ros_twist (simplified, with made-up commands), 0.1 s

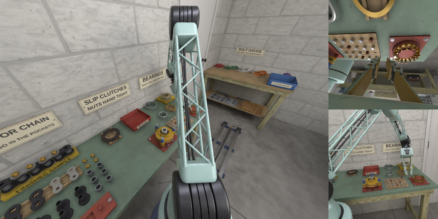R 385 -589 89, -63 10 -77, -18 -98 1, 25. Base. Camera 36 144 670, 51 -61 -61, -76 -65 0

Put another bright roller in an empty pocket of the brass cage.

twist: {linear: {x: 0.043, y: 0.126, z: -0.044}, angular: {x: -0.01, y: -0.02, z: -0.53}}
gripper: {position: 0.025}
cmd_vel: {linear: {x: 0.000, y: 0.000}, angular: {z: 0.00}}
